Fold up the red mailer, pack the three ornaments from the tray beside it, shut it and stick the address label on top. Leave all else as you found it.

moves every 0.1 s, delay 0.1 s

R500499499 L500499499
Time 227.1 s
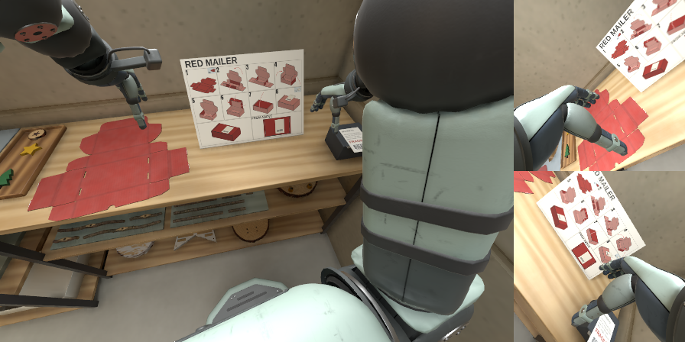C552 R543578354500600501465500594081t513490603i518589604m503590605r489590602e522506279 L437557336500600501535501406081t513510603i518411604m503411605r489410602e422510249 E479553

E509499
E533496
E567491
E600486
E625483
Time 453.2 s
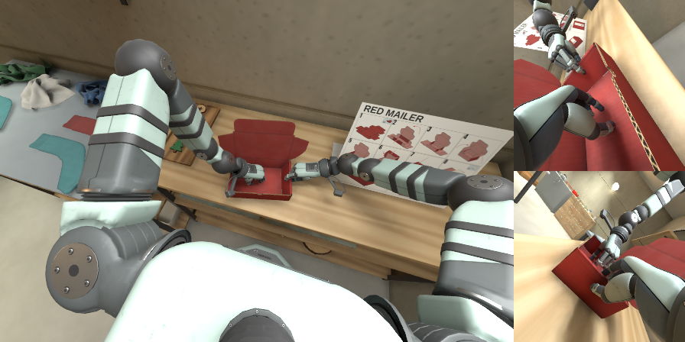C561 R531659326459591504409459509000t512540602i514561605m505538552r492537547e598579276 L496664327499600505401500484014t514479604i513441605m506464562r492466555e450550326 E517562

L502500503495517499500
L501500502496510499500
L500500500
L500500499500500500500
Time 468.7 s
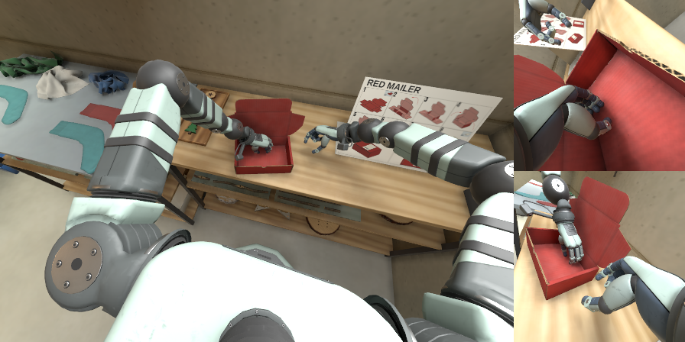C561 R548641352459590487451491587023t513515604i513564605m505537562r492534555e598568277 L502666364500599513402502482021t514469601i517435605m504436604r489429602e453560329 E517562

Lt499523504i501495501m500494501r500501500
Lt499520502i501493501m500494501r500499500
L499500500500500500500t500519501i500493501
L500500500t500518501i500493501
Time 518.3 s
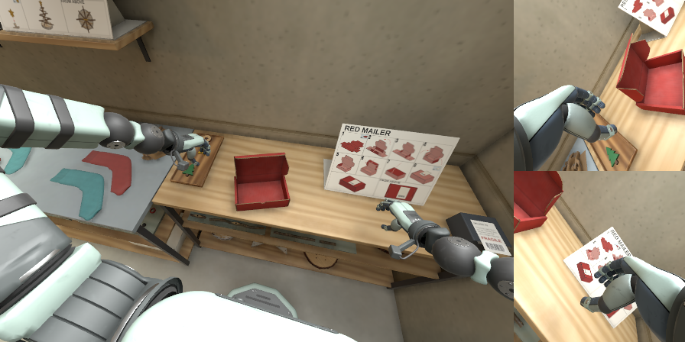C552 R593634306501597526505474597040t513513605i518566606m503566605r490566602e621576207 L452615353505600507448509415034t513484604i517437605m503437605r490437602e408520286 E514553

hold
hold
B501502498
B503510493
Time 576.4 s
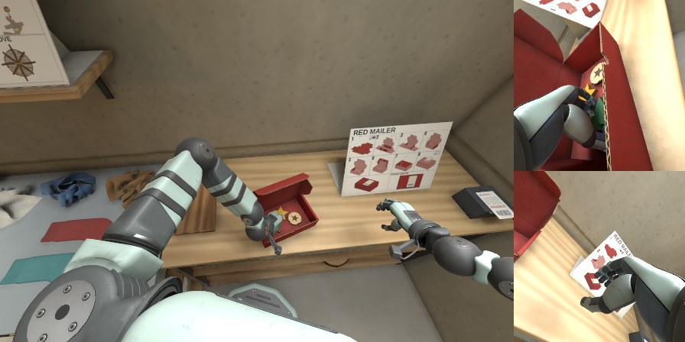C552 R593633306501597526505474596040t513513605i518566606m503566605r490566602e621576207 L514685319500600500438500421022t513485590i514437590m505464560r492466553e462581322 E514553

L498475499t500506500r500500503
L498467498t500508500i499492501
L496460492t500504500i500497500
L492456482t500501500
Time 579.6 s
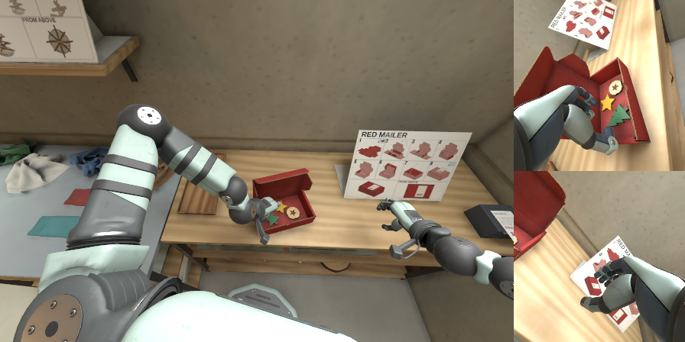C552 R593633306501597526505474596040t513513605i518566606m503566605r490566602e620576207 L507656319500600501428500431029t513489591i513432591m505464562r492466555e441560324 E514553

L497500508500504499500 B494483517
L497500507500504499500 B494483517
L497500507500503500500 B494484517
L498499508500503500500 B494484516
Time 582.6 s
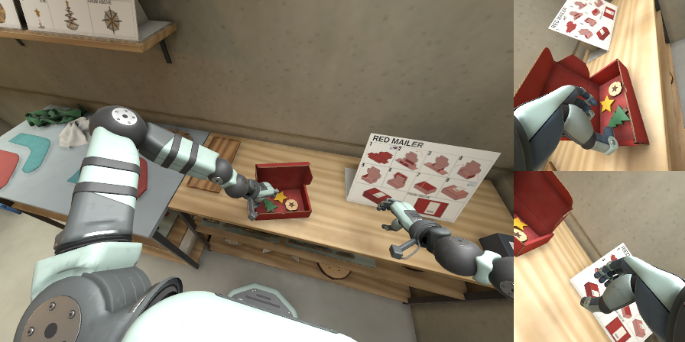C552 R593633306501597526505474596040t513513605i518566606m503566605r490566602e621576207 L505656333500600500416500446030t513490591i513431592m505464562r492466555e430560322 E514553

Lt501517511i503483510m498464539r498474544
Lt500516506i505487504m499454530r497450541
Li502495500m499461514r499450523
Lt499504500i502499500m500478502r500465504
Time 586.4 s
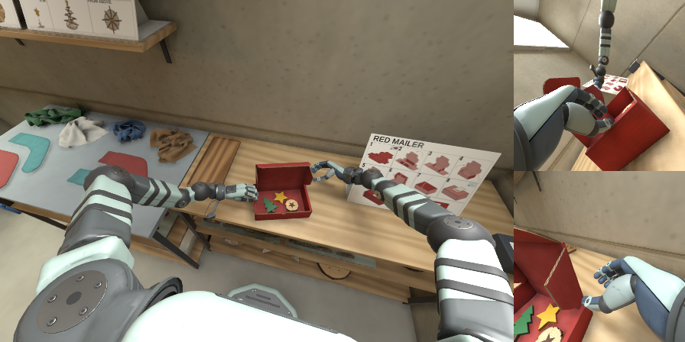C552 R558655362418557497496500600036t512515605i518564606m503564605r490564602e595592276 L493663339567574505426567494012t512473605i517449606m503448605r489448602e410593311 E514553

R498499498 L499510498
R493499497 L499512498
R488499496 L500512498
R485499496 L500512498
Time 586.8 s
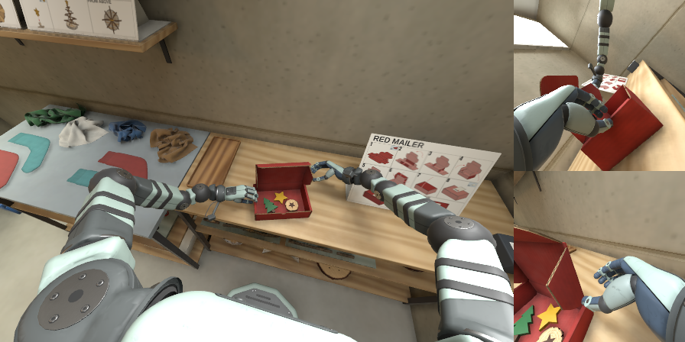C552 R557655362418557497496500600036t512515605i518564606m503564605r490564602e595592276 L493666339567574505426567495012t512473605i517449606m503448605r489448602e411596311 E514553

R484499496 L500511498
R483498496 L499508498
R484499497
R490500498 Li500503499m500503499
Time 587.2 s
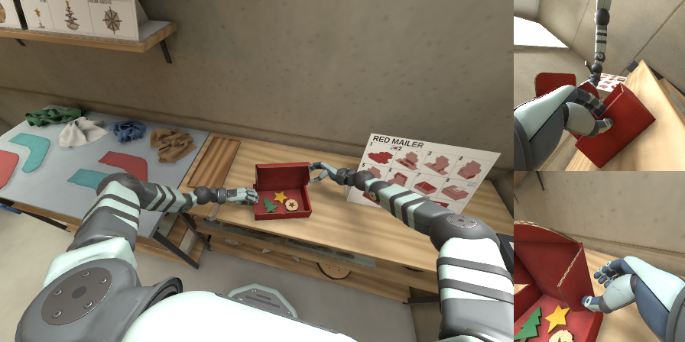C552 R550655361418558497496500600036t512515605i518564606m503564605r490564602e595591277 L493670340568573506427568495015t512473605i517446606m503446606r489447602e413599311 E514553

R496500499 Li500504499m500504499
Li500504498m500504498
Li500505498m500505498
R499499499 Lm500505498
Li500505499m500505498r500502501
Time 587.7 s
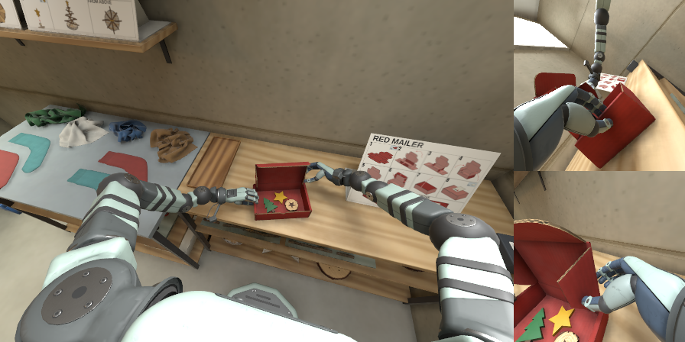C552 R548655361418557497496500600036t512515605i518564606m503564605r490564602e595590277 L493670340568573506427568495014t512473605i518447605m503446606r489447602e413599311 E514553

R497499499t500504500i500496500m500496500r500496500 Li500505499m500505498
R493499498t500506500i500494500m500495500r500494500
R490498498i500494500m500495500
R489498500t500505500i500494500m500495500r500494500 Lr501502499
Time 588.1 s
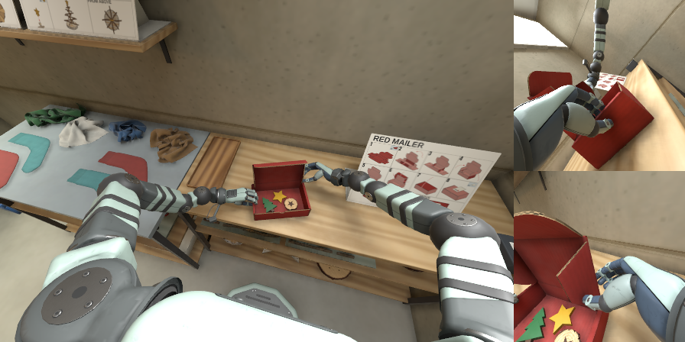C552 R546655360418557497496500600029t512519605i518560606m504560605r490560602e595590277 L493670339567574505426567495012t512474605i518449605m503449605r489448603e413599310 E514553

R490499502t500505500i500499500m500499500r500494500 Lm501503499
R491499502t500505500m500501500r500494500
R493499502t501507498i500494498m500498499 Lt501498500r500502499
R494499502t501507498m500497499r500497499
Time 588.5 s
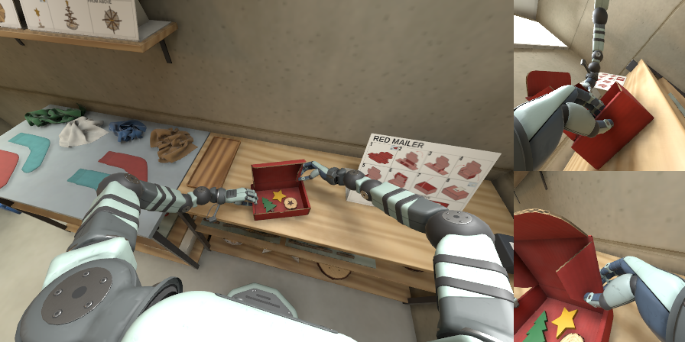C552 R542654362418558497496500600024t512522605i518558606m503559605r489556603e594590278 L493670339567574505426567495012t513474605i518449605m504449605r490448603e413599310 E514553

R495500502t501507498i500493499m500496499 Li500502500m500502500r500501499
R497500502i500496500r500497499
R499500502t501506499 Lt500497499m500501500
R500500502t501507498i500497499m500498500 Li499501500r500501499
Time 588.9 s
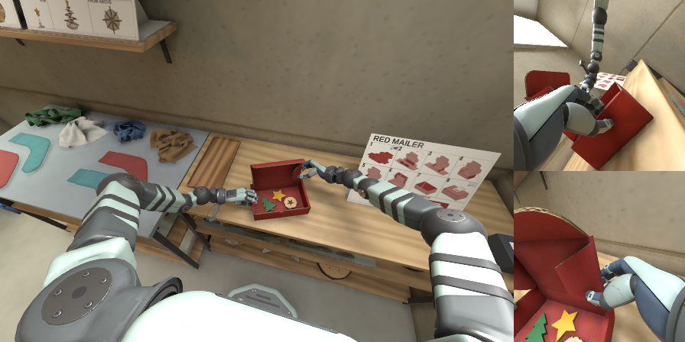C552 R541654363418558497496500600016t512526604i518552605m504555604r489554602e592590280 L493670339567574505426567495012t513474605i518449605m504450605r490448602e413599310 E514553

R500499501t501508498i500496499m500498500
Rt501509498i500495499m500497500
Rt501509498i499494499r501498499 Li500502499m499501499
Rt501509497i499493498m500497499r501497499
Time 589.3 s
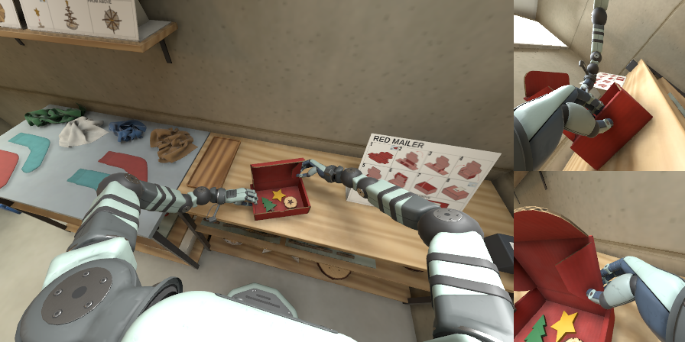C552 R541654364418557497496500600010t513529603i518551605m504553604r489553602e591591280 L493671339567574505426567495012t513473604i517449606m504449605r490448602e413599310 E514553

Rt500510497i499492497m500496499 Lm499500500r499501500
Rt500511496i500491497m500496499
Lt500498500
Rt501511496i500491497m500497499 Li500501499r500502500
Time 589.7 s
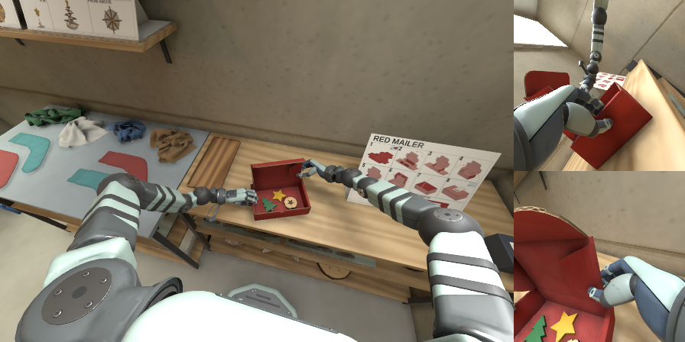C552 R541654364418557497496500600004t513533603i517548604m503550604r490551601e591591280 L493671339567574505426567495012t513473604i517449605m503448605r489447602e413599310 E514553

Rt501512496i500491497m500497499 Lm501501499
R500500498t501513495i499491497m500496499
Rt501513495i499490497 Li500502500r501502499
Rt501515494i499489496m500495499
R499499498t501516493i500488495m500495498r500499500
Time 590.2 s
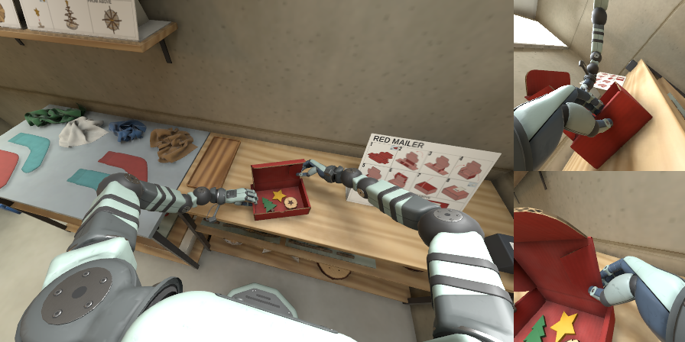C552 R541655364418557497496500600001t513534603i517547604m503548604r490550601e591591280 L493671339567574505426567495012t512472604i517448605m503448605r489447602e413599310 E514553

Rt502518492i500487494m501494497 Lm500501500r501503499
Rt501514494i499490496m501495498
R500499497t500505498i499497499m500499499
R500499496t500499500i499501500m499501500r500501500 Lt500499500
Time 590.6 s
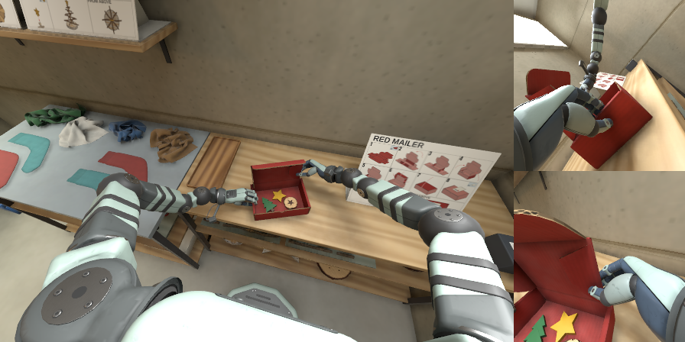C552 R541654364418557497496500600000t513534603i518546604m504548604r490550601e591591280 L493671339567574505426567495012t512473604i517448605m503448605r490448602e413599310 E514553

R500499495i500501500
R501499495t500499500i500501500m500501500r500502500
R502499495i500501500m500501500r500502500
R504499495t501498500i500502500m500502500r500503500 Lr500503499
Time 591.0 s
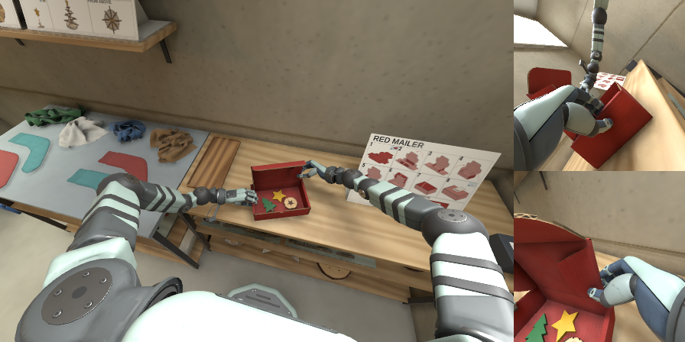C552 R541654363418557497496500600006t512531603i517549605m503550604r490551601e592590279 L493671339567574505426567495012t513473605i517448605m503448605r490448602e413599310 E514553

R507499496t501493500i500507500m500507500r500507500
R510499496t501487500i500512499m500511500r500511500
R514499497t501484500i500514499m501513500r500510501 Lr500503499
R517499497i500508500m500507501
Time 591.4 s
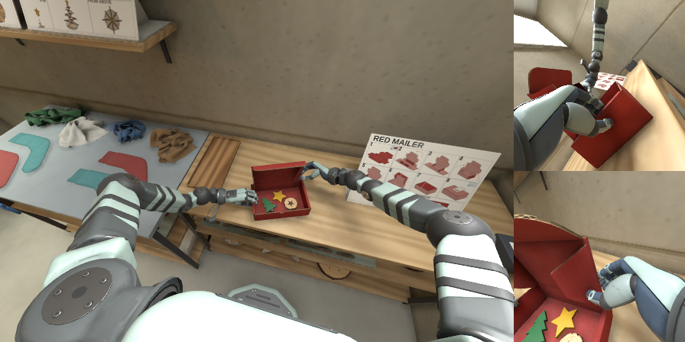C552 R544654361418557497496500600019t512525603i517556605m503557605r490558602e594590278 L493671339567574505426567495012t513473605i517448605m503448605r490448602e413599310 E514553

R521499497t500495501i500502501m500501501r500501500
R524499497t500501501m500498500
R527499498 Li501502500
R527499500 Li501502499r500504499
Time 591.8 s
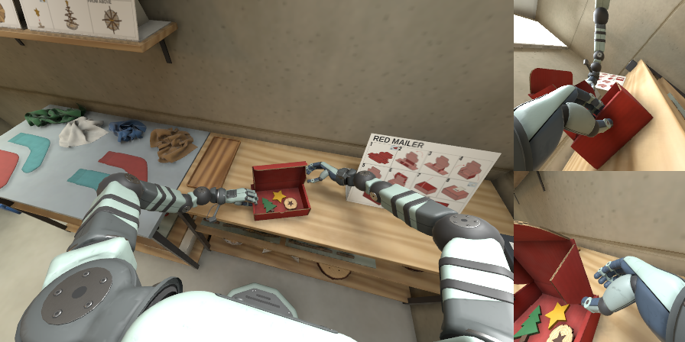C552 R552654360418557497496500600037t513514604i517564605m503563606r490564602e596590276 L493671339567574505426567495012t513473605i518448605m503448605r490447602e413599310 E514553

R517499500
hold
hold
R499499499 Li499503499
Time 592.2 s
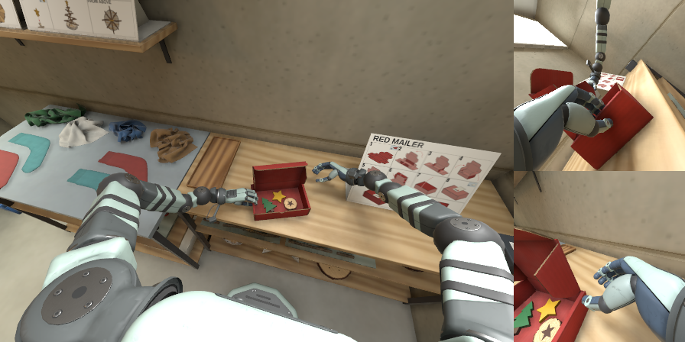C552 R560654360418557497496500600034t513516605i517563606m503563605r490563602e597591275 L493671339567574505426567495012t513473605i519448605m503448605r489448602e413599310 E514553

hold
hold
R501484500500499496500t500498500i500501500m500502500r499501500 Lt500501500i499501500m500499500r500502499
R501468501499498490500t500495500i500505500m500505500r499505500e510466500 Lt500505500i500497500m500495500r500498499
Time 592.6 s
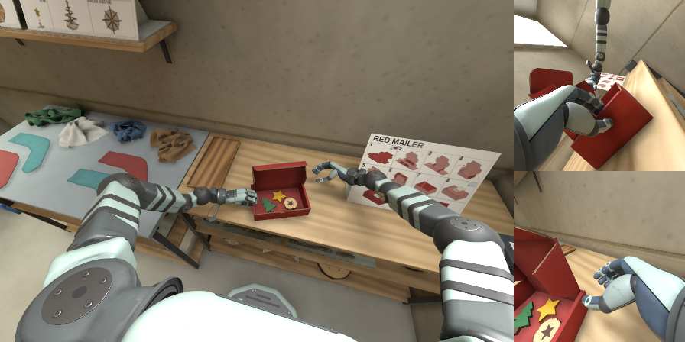C552 R560654360418557497496500600034t513516605i517563606m503563605r490563602e597591275 L493671339567574505426567495012t513473605i518448605m503448605r489448602e413599310 E514553

R502454502499498486500t500491500i500508500m500509500r500508500e510450500 Lt500506500i500496500m500495499r500497499
R501450501499498484500t500489500i500511500m500510500r500511500e503445501 Lt501506500i500496500r500497499
R498449501499498482500t500488500i500511500m500511500r500511500e497444502 L500494499t500503500m500499500
R490454499498497481500t500488500i500511500m500511500r500511500 L499489499t500501500r500498500
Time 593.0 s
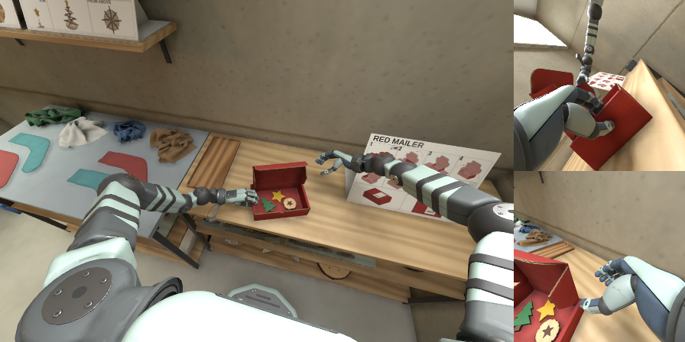C552 R561638361430571494494503600049t513509605i517570606m503571605r489571602e600572275 L493671339567574505426567495021t513478605i518445605m503444605r489445601e413599310 E514553

R479464497498497481500t500490500i500509500m500510500r500509500 L498486499500499500500t500499500r500499501
R469473495498497481500r500506500 L497486499500498500500
R461482493498497481500 L496486498500496500500
R456486491499497481500 L496486497500496500500
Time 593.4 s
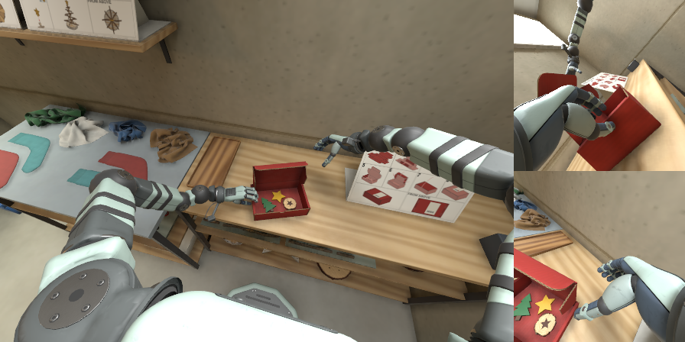C552 R554623361451587489492508599075t513496605i517583606m503583605r489583602e594552277 L492666339567574506426567493023t513479605i517443605m503444605r489443602e411595311 E514553

R453490490499497482500 L497490498
R452492491498498482500
R450498491498498481500
R450503491499497482500
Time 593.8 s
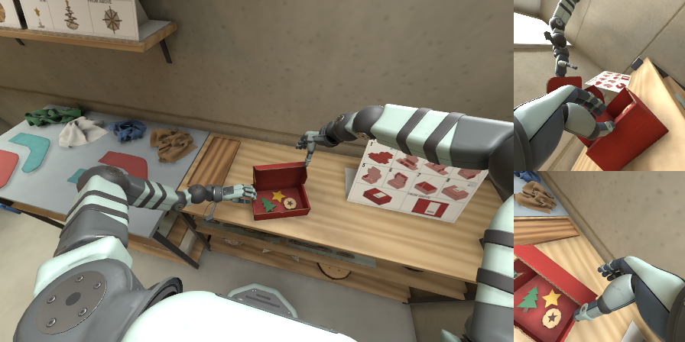C552 R535619358476596485490513599076t513495605i517583606m503584605r489584602e577539282 L491662339567574508426567491022t513478605i517443605m503444605r489443602e408592310 E514553

R455507492499497484500
R464508493499498488500 L501499498
R480505495500499493500
hold
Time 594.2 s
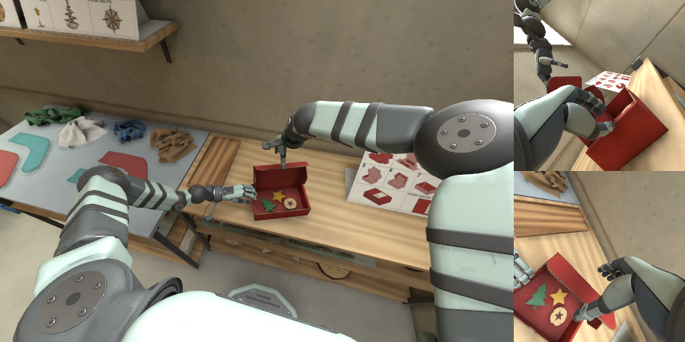C552 R517621355500598483490517598076t513495605i517583606m503584605r489584602e554536286 L491663338567574508427567491022t513478605i517443605m503444605r489443602e409592310 E514553

hold
hold
hold
hold
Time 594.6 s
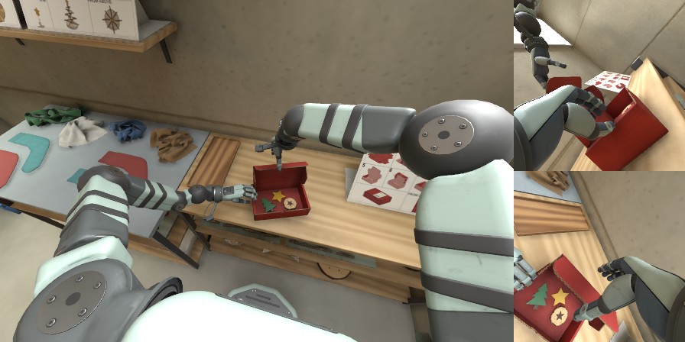C552 R515622355502599483490517598076t513495605i517583606m503584605r489584602e551536286 L491663338567574508426567491022t513478605i517443605m503444605r489443602e408592310 E514553

R498512499499500500500 L499504499t500496500i500503500m500503500r500504500
R498525499498500500500 L500510499t500495499i500502500m500501500r500505500
R498532499498500500500 L500513499t501483495i500509498m500504499
R498530497498500500500 L500512499500499500500t500498500i500502500m500502500
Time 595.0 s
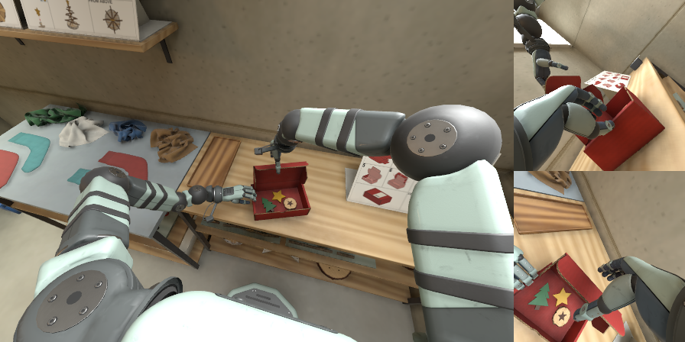C552 R515627355502598481490519598076t513495605i517583606m503584605r489584602e550540288 L491665339567574508426567491018t513476604i517445605m503445605r489446602e409593310 E514553

R499521489 L499510498t500495499i500504499m500502499
R501509482e507502501 L498509498t501486495i500509497m500506498
R502502485e507500500 L498509498t500503501i500499500m500500501
Re503502501 L498512498t500501500i500502499m500502500r500504500
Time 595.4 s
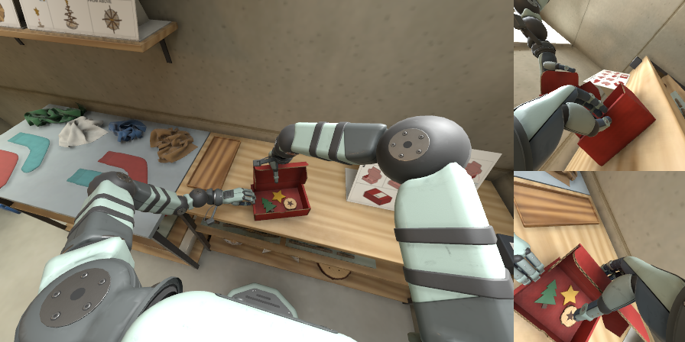C552 R514636352502598479490521597076t513495605i517583606m503584605r489584602e551544290 L491669338567573509427568490006t513466602i518449605m504446605r489448602e411597309 E514553

L497512498
R500500501 Lt500501500r501502499
Lr501503499
hold
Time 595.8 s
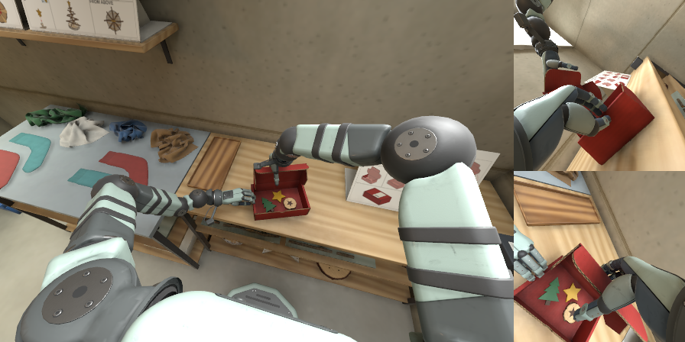C552 R514636351502598480491521597076t513495605i517584606m503584605r489584602e551544291 L490669339568572510428569491010t513467602i518446605m503443605r489447603e411599310 E514553

Lr500503499
hold
R501500501
Lr500502499
hold
R501500500
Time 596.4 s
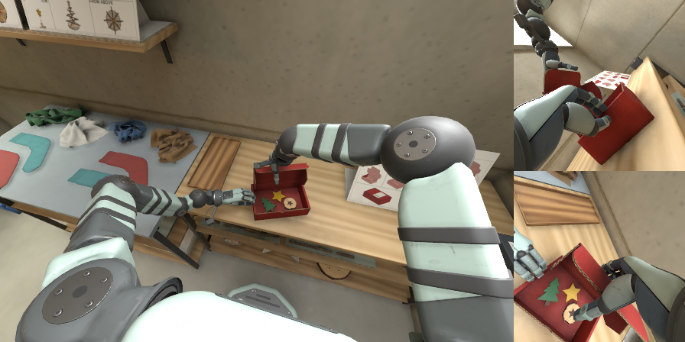C552 R514636352502598480490521597076t513495605i517584606m503584605r489584602e551544291 L490670339568572510428569491011t513467602i518445605m504443605r489447602e411599310 E514553

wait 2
R502502488
R504505477
R505508471
R504511471 Lr500502499
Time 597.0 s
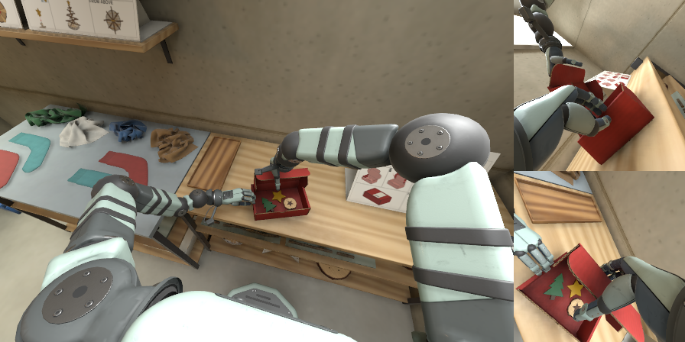C552 R515638346502598480490520597076t513495605i517584606m503584605r489584602e553543290 L490670339568572510428569491011t513467602i518445605m504442605r489447602e411599310 E514553

R504513472i500499500
R504514476
R503509485i500498500
Rm500498501
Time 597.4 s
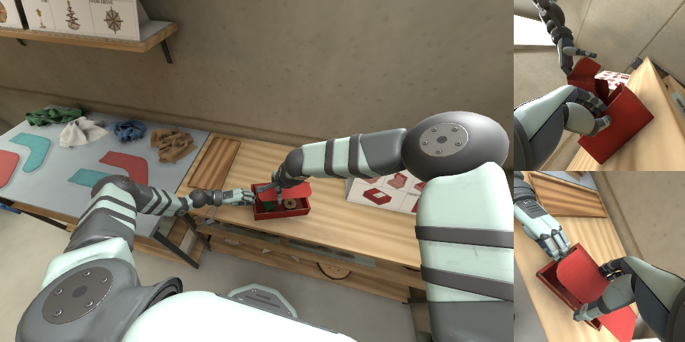C552 R516643335502598480490520597078t513495605i518585605m503585605r489584602e557542290 L490670339568572510428569491012t513467602i518445605m504442605r489448601e411599310 E514553

Ri500497500m500497501
R501500499
hold
Ri500497501m500496500
hold
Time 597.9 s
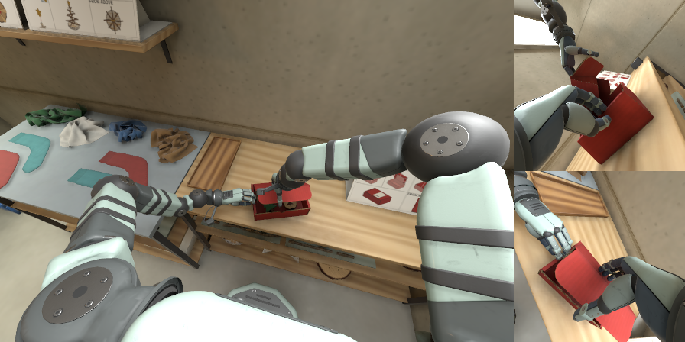C552 R516643335502598480490520597077t513495605i518584605m503584605r489584602e557542290 L490670339568572510428569491012t513467602i518445605m504442605r489448601e411599310 E514553

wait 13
Ri501498501
Rm500498500
hold
hold
hold
Ri500499500
Ri499499500
hold
Rm500499500
hold
hold
hold
Rm500499500
hold
hold
hold
hold
Ri500499500
Rm500499500
Rm501500500
Rm501500500
Rm500500501
hold
hold
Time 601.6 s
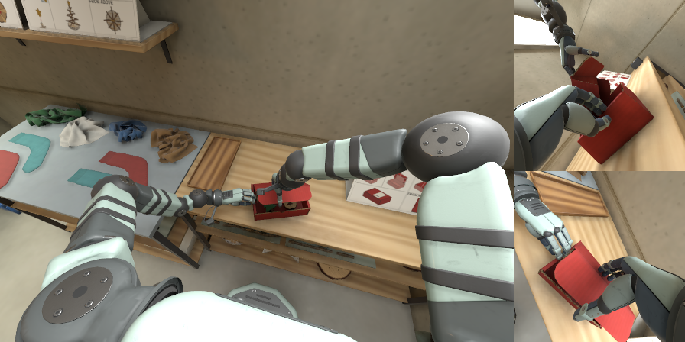C552 R516643335502598480490520597076t513495605i518584605m504584606r489584602e557542290 L490670339568572510428569491012t513467602i518445605m504442605r489448601e411599310 E514553

Rm500499500
hold
hold
hold
hold
hold
Rm500499500
hold
Rm500499499
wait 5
Ri501498501m499500501
hold
hold
R501502500499500500500i500499500r500499500
R502504500498500500500t500504500i500501500m501500500r500495500
R501505500t500507500r500492500
